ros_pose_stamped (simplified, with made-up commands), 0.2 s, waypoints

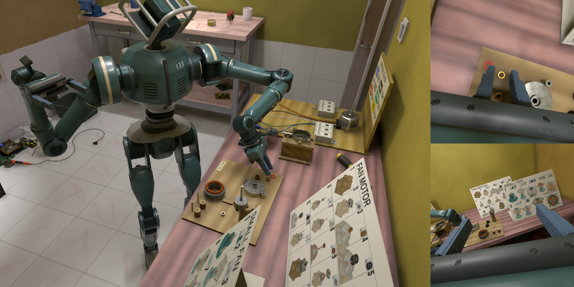R 282 -352 380, 85 53 -7, 53 -85 -2, 110. L 501 263 60, 39 38 -84, 70 -71 1, 26. Base. Camera 1212 -329 804, -73 37 -57, 44 90 3
right_pose: {position: {x: 0.2820, y: -0.3516, z: 0.3803}, orientation: {x: -0.705, y: -0.195, z: -0.654, w: 0.194}}
right_gripper: {position: 0.1100}
left_pose: {position: {x: 0.5010, y: 0.2633, z: 0.0602}, orientation: {x: -0.886, y: -0.366, z: -0.264, w: 0.104}}
left_gripper: {position: 0.0260}
base: {forward: 0.0000, left: 0.0000, turn_left: 0.000}

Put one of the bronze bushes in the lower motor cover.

right_pose: {position: {x: 0.2822, y: -0.3519, z: 0.3801}, orientation: {x: -0.705, y: -0.195, z: -0.654, w: 0.194}}
left_pose: {position: {x: 0.5026, y: 0.2637, z: 0.0552}, orientation: {x: -0.886, y: -0.366, z: -0.265, w: 0.104}}
